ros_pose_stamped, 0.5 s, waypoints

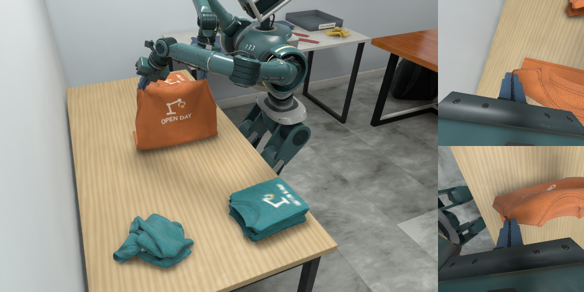R 318 56 1065, 11 0 -99, 99 1 11, 3. L 562 55 1062, 43 -44 -79, -90 -11 -42, 4. Base. Camera 719 1275 1619, -29 -77 -57, -93 36 0
right_pose: {position: {x: 0.3182, y: 0.0561, z: 1.0653}, orientation: {x: 0.703, y: 0.709, z: 0.037, w: 0.038}}
right_gripper: {position: 0.0030}
left_pose: {position: {x: 0.5620, y: 0.0545, z: 1.0619}, orientation: {x: 0.671, y: -0.667, z: 0.322, w: 0.005}}
left_gripper: {position: 0.0038}
base: {forward: 0.0000, left: 0.0000, turn_left: 0.000}

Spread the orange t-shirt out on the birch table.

right_pose: {position: {x: 0.3188, y: 0.1011, z: 1.0169}, orientation: {x: 0.704, y: 0.709, z: 0.029, w: 0.027}}
right_gripper: {position: 0.0000}
left_pose: {position: {x: 0.5623, y: 0.0994, z: 1.0144}, orientation: {x: 0.674, y: -0.673, z: 0.306, w: 0.017}}
left_gripper: {position: 0.0054}
base: {forward: 0.0000, left: 0.0003, turn_left: 0.000}
